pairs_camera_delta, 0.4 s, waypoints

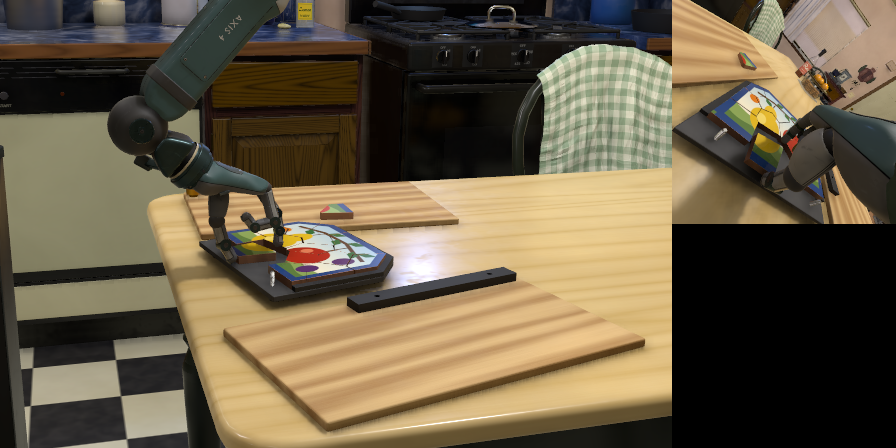R -114 30 1299, 21 93 30, 90 -30 32, 36, tips 15 11 125, 15 81 125, 6 44 74. Base. Camera 1198, 2 -96 -29

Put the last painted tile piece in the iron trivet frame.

position x=+12 y=-5 z=+16 rotation rx=+0.0 ry=-2.2 rz=-0.6 grip=-1 thumb thumb_x=+0 thumb_y=+0 thumb_z=+0 index index_x=+0 index_y=-1 index_z=+0 middle middle_x=+0 middle_y=+0 middle_z=+0 | base forward=+0 left=+0 turn_left=+0.0
